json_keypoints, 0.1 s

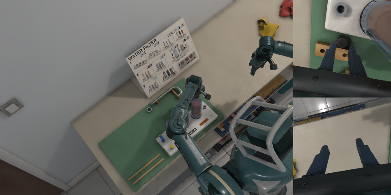R 361 -360 1062, 0 0 -100, 0 100 0, 54. L 512 -67 885, 1 0 -100, 0 100 0, 25. Base. Camera -45 462 2393, 44 -20 -88, -62 -78 -13
{"right": {"points": [360.4, -359.6, 1182.1, 361.0, -397.0, 1062.2, 360.8, -322.8, 1062.1]}, "left": {"points": [510.4, -67.2, 1004.6, 511.7, -44.5, 884.6, 511.8, -89.6, 884.5]}, "base": [0.0, 0.0, 0.000]}

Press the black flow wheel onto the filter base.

{"right": {"points": [360.3, -359.6, 1182.5, 360.9, -396.9, 1062.6, 360.7, -322.7, 1062.4]}, "left": {"points": [510.0, -66.8, 998.7, 511.2, -44.1, 878.8, 511.2, -89.1, 878.7]}}
